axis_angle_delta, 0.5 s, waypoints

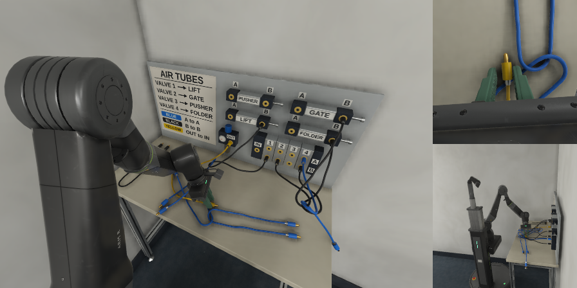R 85 -448 820, -31 -9 -95, -28 96 0, 24. Base. Head -63 37. Camera -131 -79 1417, 36 -71 -60, -89 -45 0

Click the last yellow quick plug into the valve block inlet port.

position: 0.0 0.1 -0.1; rotation: -0.02 -0.95 -0.32 0.1; gripper: 0.0
base: 0.0 0.0 0.0
head: 0.1 0.0
